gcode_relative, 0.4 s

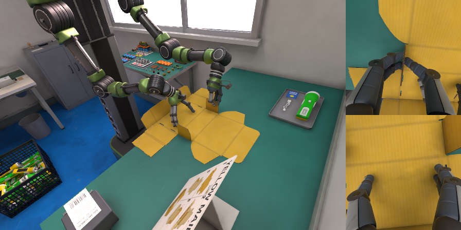R 623 -3 19, 48 -4 -88, -2 -100 4, 126, tips 0 -74 145, 12 73 147, -12 73 146. L 721 141 60, 7 0 -100, 0 -100 0, 0, tips 0 8 145, 12 -7 147, -12 -7 146. Base. Camera 1082 -510 602, -57 53 -63, 74 66 -12

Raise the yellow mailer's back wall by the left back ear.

T1 G91 G1 X0.0 Y0.0 Z0.0 A0.0 B0.0 C0.0 S115.3
T1 M100 (thumb) 0.0 0.9 0.0
T1 M100 (middle) 0.0 -1.1 -0.2
T2 G91 G1 X0.4 Y-0.6 Z0.0
